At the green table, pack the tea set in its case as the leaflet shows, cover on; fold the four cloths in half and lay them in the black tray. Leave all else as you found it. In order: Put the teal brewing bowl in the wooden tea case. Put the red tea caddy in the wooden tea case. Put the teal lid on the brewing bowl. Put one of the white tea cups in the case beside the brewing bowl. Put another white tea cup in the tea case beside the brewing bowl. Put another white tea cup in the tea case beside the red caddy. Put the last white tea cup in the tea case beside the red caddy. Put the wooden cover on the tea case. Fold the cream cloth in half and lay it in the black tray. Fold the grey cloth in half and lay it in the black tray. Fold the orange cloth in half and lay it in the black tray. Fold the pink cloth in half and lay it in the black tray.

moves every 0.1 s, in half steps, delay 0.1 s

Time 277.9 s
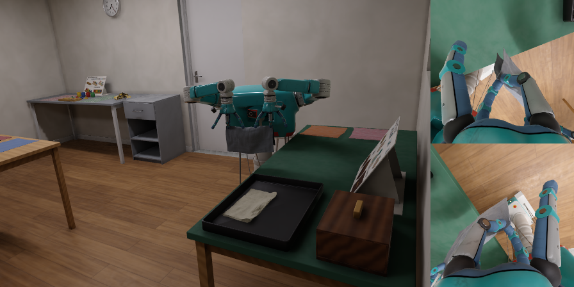C517 R507606667500600500516500599000t500500620i583500619m500511620r425500622e460567717 L558606656500600500484500401000t500505620i576500622m500493620r425500622e630566675

R500498500 B498434463
B498432469
B497429473
B497427478
B497425481
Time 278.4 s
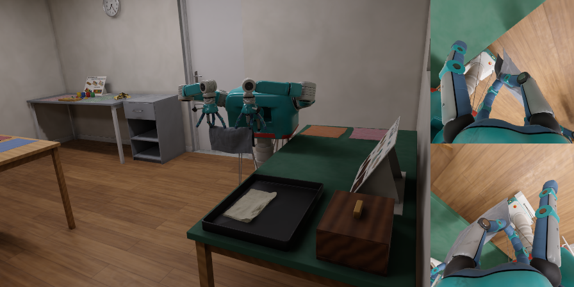C517 R486607677500600500535500594000t500500620i583500619m500511620r425500622e450567737 L534606656500600500465500406000t500505620i576500622m500493620r425500622e607566660

L501498502 B497423488
B496422495
B496421498
B494423476
B495424466
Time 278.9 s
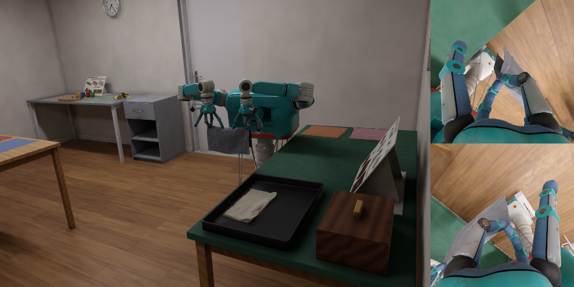C517 R484606679500600500538500593000t500500620i583500619m500511620r425500622e449567742 L532606657500600500462500407000t500505620i576500622m500493620r425500622e603566658

B498423469
B506422484
B515420515
R504500493 L504500493 B519420523
B525421523
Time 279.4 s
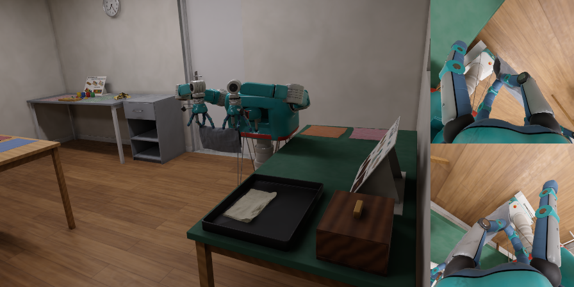C517 R473607683500600500547500588000t500500620i583500619m500511620r425500622e445567750 L518607656500600500453500412000t500505620i576500622m500493620r425500622e590566652

L500494506500500500500 B532421523
R499500498 B538422523
L501500498 B545423523
B551424523
B557425523
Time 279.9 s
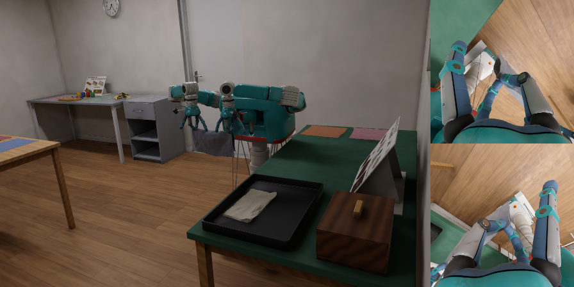C517 R463606668500600500547500588000t500500620i583500619m500511620r425500622e436567736 L508606641500600500453500411000t500505620i576500622m500493620r425500622e581566638

B561426523
B565427523
B570428523
B571429523
B573430523
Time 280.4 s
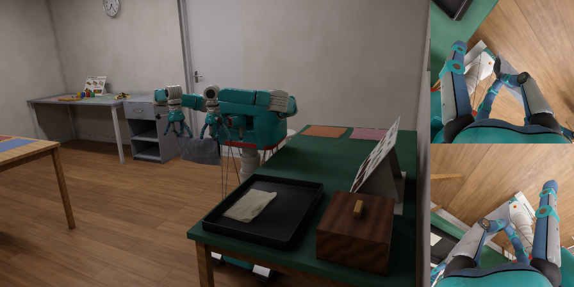C517 R444607640500600500547500588000t500500620i583500619m500511620r425500622e418567709 L489607614500600500453500411000t500505620i576500622m500493620r425500622e563566611

L503496503 B576432523
B577433523
B576434523
B575436523
R503496503 B575437523
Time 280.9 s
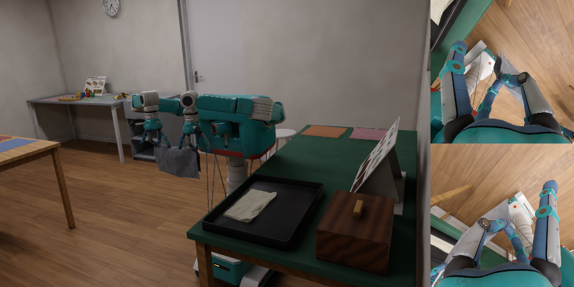C517 R420607605500600500547500588000t500500620i583500619m500511620r425500622e392567671 L465607578500600500453500412000t500505620i576500622m500493620r425500622e537566572

B575438523
B572439523
B568440523
B566441524
B563442524
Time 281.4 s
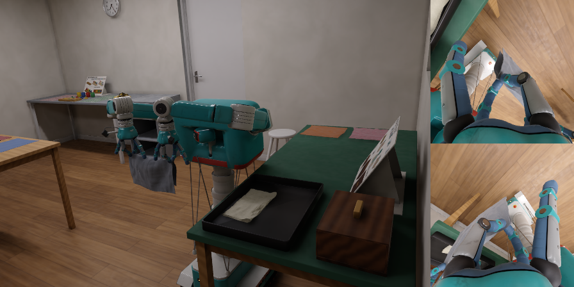C517 R401606577500600500547500588000t500500620i583500619m500511620r425500622e375567646 L447606551500600500453500412000t500505620i576500622m500493620r425500622e520566547

B558443524
B554444524
B548445524
B543446524
B537446524
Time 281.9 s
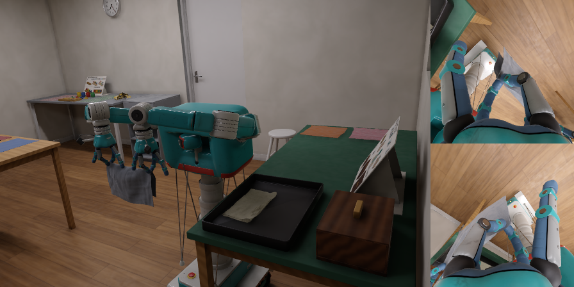C517 R384607553500600500547500588000t500500620i583500619m500511620r425500622e356567618 L430607526500600500453500412000t500505620i576500622m500493620r425500622e502566520

B531447524
L503496503 B525447524
B519447524
B512447524
hold
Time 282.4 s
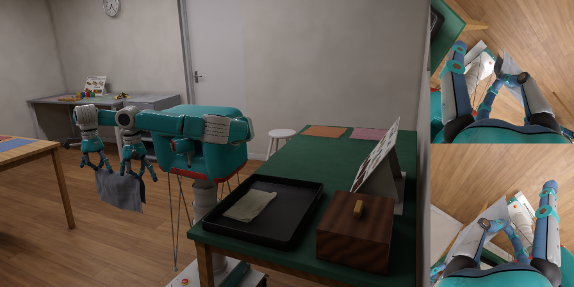C517 R379607544500600500547500588000t500500620i583500619m500511620r425500622e351567610 L424607517500600500453500412000t500505620i576500622m500493620r425500622e496566512

hold
hold
L495498505
hold
hold
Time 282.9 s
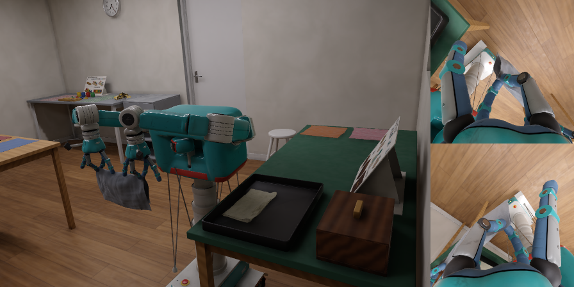C517 R380607542500600500545500589000t500500620i583500619m500511620r425500622e351567607 L426607517500600500455500411000t500505620i576500622m500493620r425500622e498566512

hold
hold
hold
hold
B500500500
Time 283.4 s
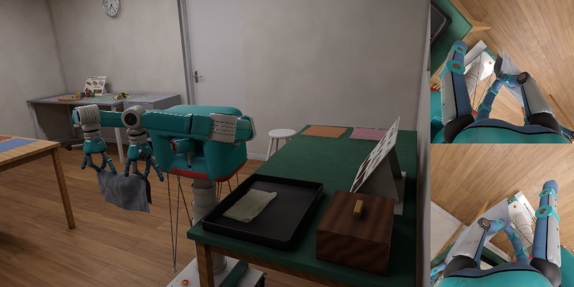C517 R383607540500600500542500591000t500500620i583500619m500511620r425500622e351567604 L429606516500600500458500409000t500505620i576500622m500493620r425500622e501566513

hold
R501496502 L503496505
R507498498500498500500 L505496497500498500500
L505500495
hold
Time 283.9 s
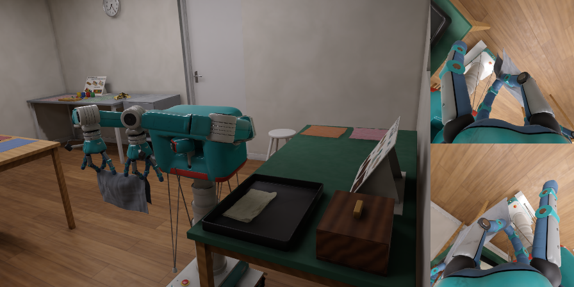C517 R383607539500600500542500591000t500500620i583500619m500511620r425500622e352567604 L430607515500600500458500409000t500505620i576500622m500493620r425500622e502566513

L500494506
R497496503 L497496503
R495498503500502500500 L496498501500502500500
hold
hold
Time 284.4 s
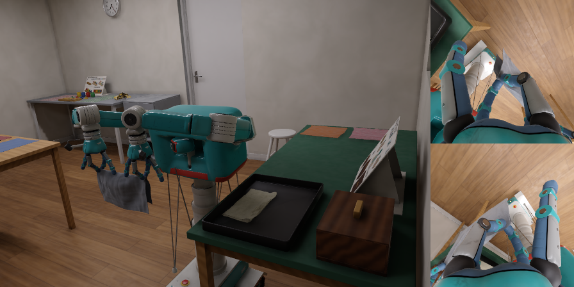C517 R383607540500600500542500591000t500500620i583500619m500511620r425500622e351567604 L429607515500600500458500409000t500505620i576500622m500493620r425500622e502566513

hold
hold
hold
hold
hold
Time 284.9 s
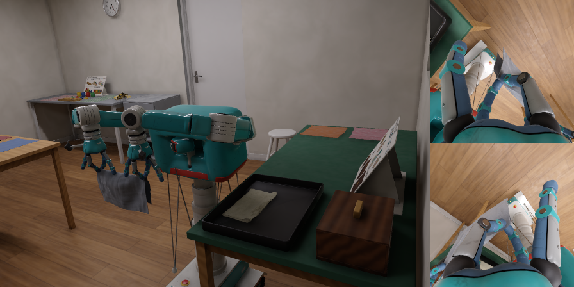C517 R383607540500600500542500591000t500500620i583500619m500511620r425500622e351567604 L430607515500600500458500409000t500505620i576500622m500493620r425500622e501566513

hold
hold
hold
hold
hold
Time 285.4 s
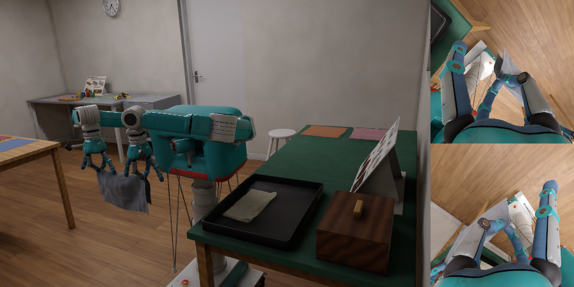C517 R383607540500600500542500591000t500500620i583500619m500511620r425500622e351567604 L430607515500600500458500409000t500505620i576500622m500493620r425500622e501566513

hold
hold
B501500504
B501500511
B500500520
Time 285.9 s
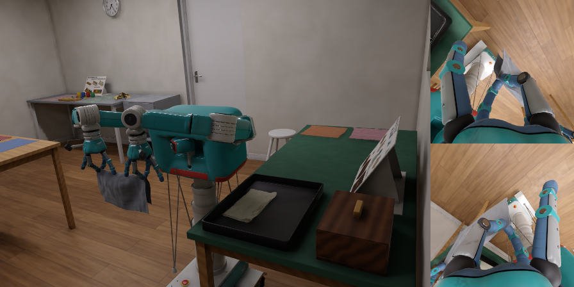C517 R383607539500600500542500591000t500500620i583500619m500511620r425500622e351567603 L430607515500600500458500409000t500505620i576500622m500493620r425500622e502566513

B500501526
R504496501 L503496503 B501502533
R502498499 B502503539
B502504546
L502498501 B502506551
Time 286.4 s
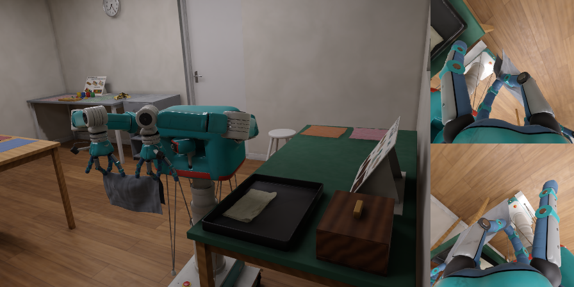C517 R394607529500600500530500595000t500500620i583500619m500511620r425500622e354567590 L444606511500600500470500405000t500505620i576500622m500493620r425500622e513566518

B502508555
R502498501 L502498501500498500500 B502511559
B502513563
R500498500500498500500 B503515566
B504518570
